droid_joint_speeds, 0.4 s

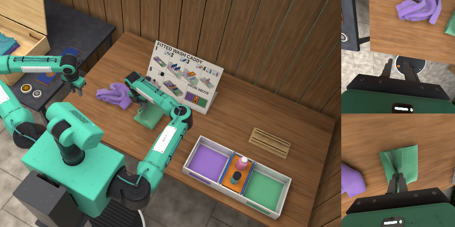R joints 87 2 -102 73 86 -94 73, 606 28 73, -2 -30 -95, -2 -95 30, 7. L joints 118 69 -109 130 103 -89 59, 421 311 235, -1 -1 -100, 0 -100 1, 32. Torso joints 616. Base. Camera -264 -488 1562, 51 21 -84, 46 -89 6

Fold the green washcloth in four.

[-0.09, -0.22, -0.09, -0.28, -0.06, -0.05, -0.05, 0.95, 0.00, 0.00, 0.00, 0.00, 0.00, 0.00, 0.00, 0.71, 0.000, 0.000, 0.000, 0.000]
